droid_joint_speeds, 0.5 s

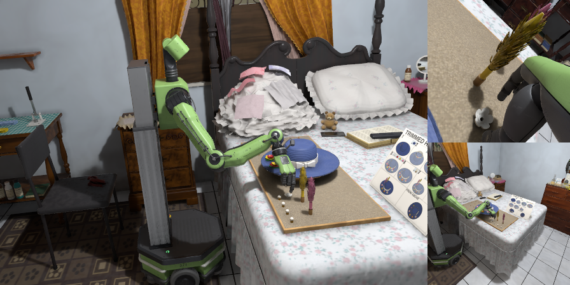R joints 26 39 88 -105 66, 502 -509 73, -5 0 -100, 15 -99 0, 33, tips 15 14 124, 15 79 126, 7 43 74, -10 40 66. Torso joints 534. Base. Camera 60 -1944 872, 9 93 -36, 99 -12 -7

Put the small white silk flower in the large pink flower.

[-0.02, -0.01, -0.03, 0.05, 0.01, 0.66, 0.000, 0.000, 0.000, 0.000, 0.000, 0.000, 0.000, 0.000, 0.000, 0.000, 0.000, 0.000, 0.000, 0.000, 0.000, 0.000]
